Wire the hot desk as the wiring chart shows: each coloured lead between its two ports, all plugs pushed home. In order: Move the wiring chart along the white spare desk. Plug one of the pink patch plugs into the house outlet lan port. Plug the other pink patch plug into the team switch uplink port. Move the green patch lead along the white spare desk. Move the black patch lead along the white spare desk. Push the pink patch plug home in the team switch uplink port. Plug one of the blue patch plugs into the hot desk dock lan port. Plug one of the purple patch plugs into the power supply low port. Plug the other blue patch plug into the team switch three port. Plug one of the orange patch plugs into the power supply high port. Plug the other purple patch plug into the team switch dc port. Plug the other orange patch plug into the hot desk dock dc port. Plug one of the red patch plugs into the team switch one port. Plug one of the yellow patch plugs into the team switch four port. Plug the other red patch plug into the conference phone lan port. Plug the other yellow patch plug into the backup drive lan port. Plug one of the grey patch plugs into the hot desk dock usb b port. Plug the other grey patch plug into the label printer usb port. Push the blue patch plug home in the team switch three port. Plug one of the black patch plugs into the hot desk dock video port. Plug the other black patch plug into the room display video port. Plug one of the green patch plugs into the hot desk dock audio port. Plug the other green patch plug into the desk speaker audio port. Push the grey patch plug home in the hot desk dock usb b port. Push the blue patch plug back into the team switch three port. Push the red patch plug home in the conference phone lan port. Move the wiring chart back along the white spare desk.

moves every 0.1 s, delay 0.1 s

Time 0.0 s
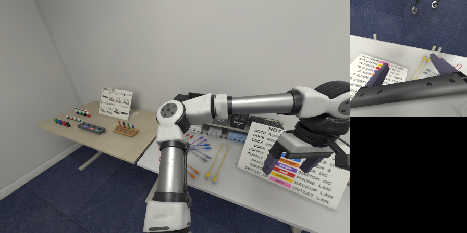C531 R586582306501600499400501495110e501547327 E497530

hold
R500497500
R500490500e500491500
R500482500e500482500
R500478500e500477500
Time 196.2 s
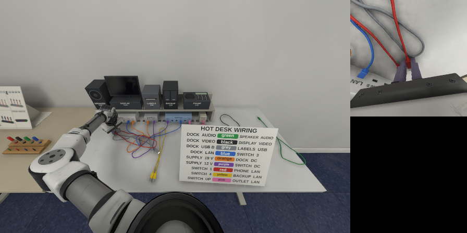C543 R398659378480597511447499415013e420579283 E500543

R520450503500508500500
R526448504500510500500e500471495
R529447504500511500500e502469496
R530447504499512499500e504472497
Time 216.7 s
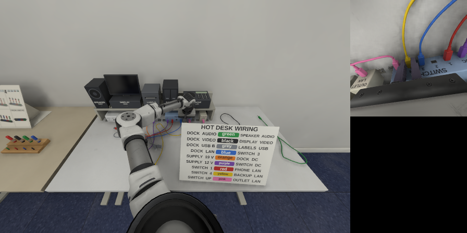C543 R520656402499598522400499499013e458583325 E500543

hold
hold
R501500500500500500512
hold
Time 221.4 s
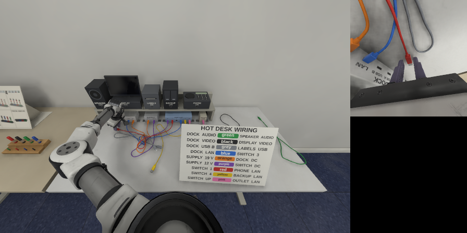C543 R398660386469595508471499404025e425585293 E500543

R500506500
R500502500
R500501500500500500475
hold
hold
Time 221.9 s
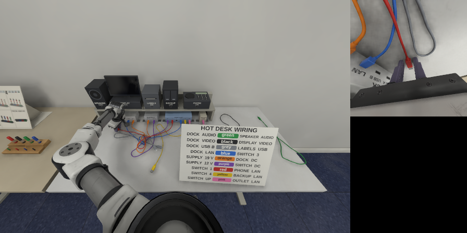C543 R398661386469595508471499404025e425586293 E500543

hold
hold
hold
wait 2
R502489500500502500500e498491499
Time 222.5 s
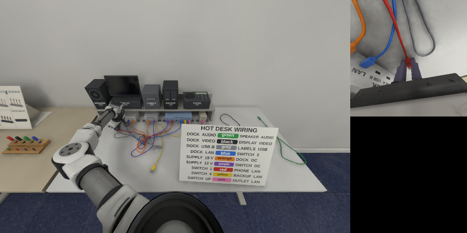C543 R398661386469595508471499404013e425586293 E500543

R505476500500503500500e496483496
R510462500500505500500e495478493
R516457500500508500500e495477491
R520454502500511501500e496474491
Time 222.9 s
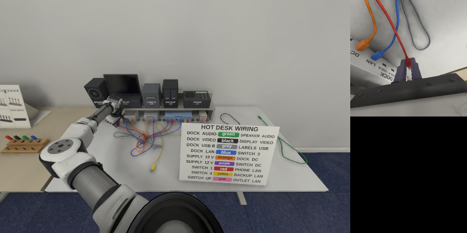C543 R402649386469595510466499406013e423579291 E500543

R523458501500512500500e497477492
R524457501500513500500e497477492
R526460501500513500500e499479493
R529462502500513501500e500480495
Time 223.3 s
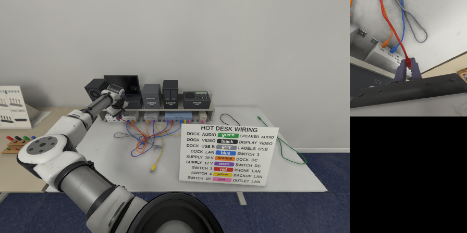C543 R413629387471594517447499415013e422568287 E500543

R533469501500514500500e501484497
R540477502500514500500e502487499
R545489502500513500500e502493502
R548496503500513500500e503496505
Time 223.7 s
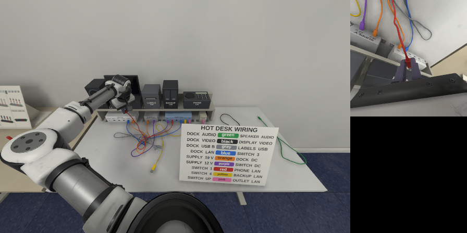C543 R429620387474594522431499427013e422563286 E500543

R548500502500513500500e504498507
R549501502500513500500e505500508
R549499502500513500500e506498510
R549500502500513500500e507499512
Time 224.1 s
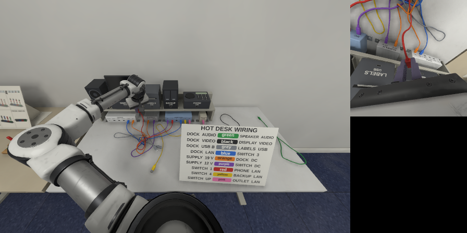C543 R447619388478594527420499440013e424562288 E500543

R548500502501513500500e508499513
R549501502501513500500e509500514
R548500502500513500500e510500516
R548500502500513500500e512500517
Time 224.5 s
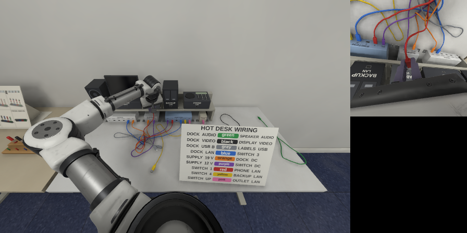C543 R467619389483594531410499456013e427561294 E500543

R548500502500513499500e513501518
R549500502500513499500e514501518
R549499502501513500500e515500520
R549500502501512500500e517501520
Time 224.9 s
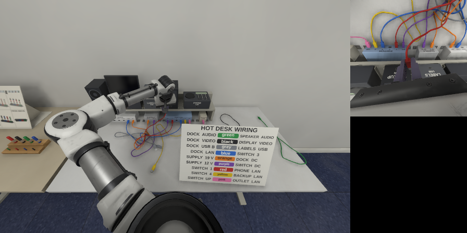C543 R490620390490593534403499476013e434562303 E500543

R548500503501512499500e518501520
R545501503500512499500
R541499504500511500500
R532500504501509500500
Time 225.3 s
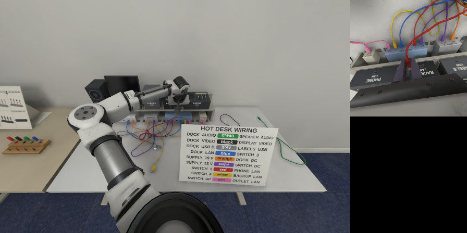C543 R507620391496593536400499491013e440562310 E500543

R522500505501506500500
R511500503
R504500501500501500500
hold
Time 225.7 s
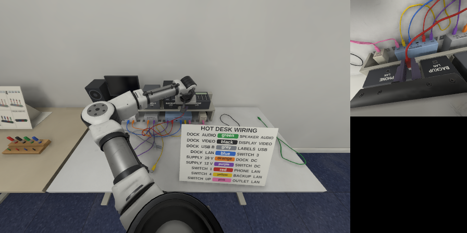C543 R515620393499593536400499499013e445564315 E500543

hold
hold
R510500502e508496505
R521501505e516497512
R529502508e523499516
